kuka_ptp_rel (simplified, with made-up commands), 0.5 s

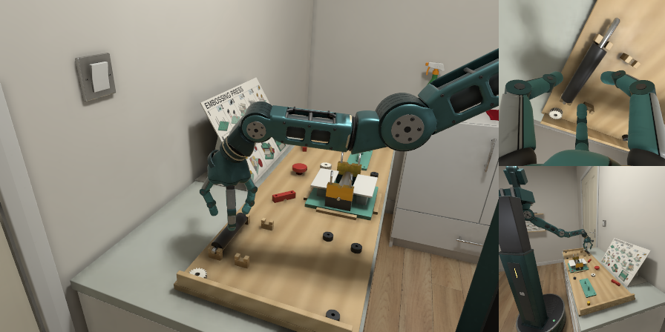R joints 49 50 45 -10 -55 -164, 474 -476 85, 0 0 -100, -47 88 -1, 67, tips 0 -42 152, 36 21 153, -36 21 152. Torso joints 688. Base. Camera 867 103 528, -56 -72 -42, -79 62 -1

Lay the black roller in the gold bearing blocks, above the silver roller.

PTP_REL {A1 -0.06, A2 1.63, A3 -10.72, A4 -1.47, A5 8.47, A6 2.16}
GRIP(66.5)
